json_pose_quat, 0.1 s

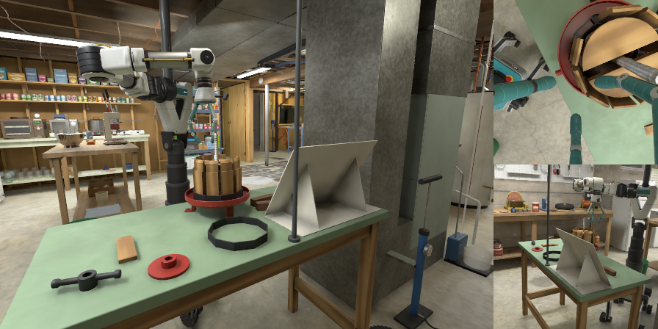R 445 -264 269, 3 0 -100, 12 -99 1, 56, tips 0 -35 199, 29 17 200, -29 17 200. Base. Camera 1053 -1045 342, -47 86 -18, 88 48 -1
{"arm": {"position": [0.445, -0.264, 0.269], "rotation": [0.002, 0.998, 0.060, 0.014], "gripper": 0.056, "thumb": [0.000, -0.035, 0.199], "index": [0.029, 0.017, 0.200], "middle": [-0.029, 0.017, 0.200]}, "base": [0.000, 0.000, 0.000]}

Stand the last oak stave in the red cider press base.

{"arm": {"position": [0.419, -0.334, 0.264], "rotation": [0.012, 0.991, -0.130, 0.036], "gripper": 0.062, "thumb": [0.000, -0.038, 0.199], "index": [0.032, 0.018, 0.199], "middle": [-0.032, 0.019, 0.199]}}
